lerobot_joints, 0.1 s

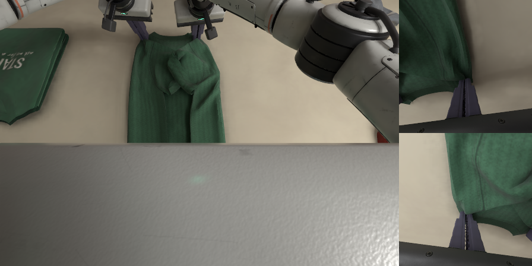R joints 76 -6 -85 34 -119 59 36, 701 11 839, 46 8 -89, -17 99 0, 3. L joints 83 21 -98 52 80 -58 -150, 699 189 840, 37 -4 -93, 10 100 0, 2. Torso joints 358. Base. Head 0 66. Camera 127 0 1304, 41 0 -91, 0 -100 0
{"right_j1.pos": 76.3, "right_j2.pos": -6.1, "right_j3.pos": -85.2, "right_j4.pos": 34.4, "right_j5.pos": -119.1, "right_j6.pos": 59.4, "right_j7.pos": 36.4, "right_grip.pos": 3, "left_j1.pos": 82.9, "left_j2.pos": 21.1, "left_j3.pos": -98.3, "left_j4.pos": 52.1, "left_j5.pos": 80.5, "left_j6.pos": -57.8, "left_j7.pos": -150.1, "left_grip.pos": 2, "t1.pos": 358.3, "forward.pos": 0.0, "left.pos": 0.0, "turn_left.pos": 0.0, "pan.pos": 0.0, "tilt.pos": 65.9}

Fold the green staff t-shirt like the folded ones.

{"right_j1.pos": 75.9, "right_j2.pos": -7.2, "right_j3.pos": -85.0, "right_j4.pos": 32.5, "right_j5.pos": -118.6, "right_j6.pos": 58.9, "right_j7.pos": 35.4, "right_grip.pos": 4, "left_j1.pos": 82.2, "left_j2.pos": 20.2, "left_j3.pos": -98.1, "left_j4.pos": 50.6, "left_j5.pos": 81.0, "left_j6.pos": -57.5, "left_j7.pos": -150.9, "left_grip.pos": 3, "t1.pos": 357.7, "forward.pos": -0.2, "left.pos": 0.0, "turn_left.pos": 0.0, "pan.pos": 0.0, "tilt.pos": 65.9}
